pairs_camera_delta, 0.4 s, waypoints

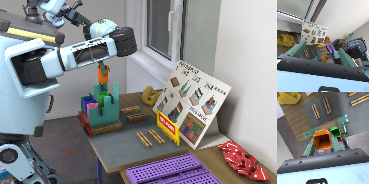R -180 -113 1559, 17 83 53, 25 48 -84, 48. L -249 -367 1681, 87 44 -22, -23 -4 -97, 110. Base. Camera 804, 1 -93 -38

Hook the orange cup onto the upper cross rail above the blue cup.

R: position x=-41 y=+49 z=+37 rotation rx=-6.6 ry=-7.6 rz=-5.2 grip=-6 | L: position x=+0 y=+0 z=+0
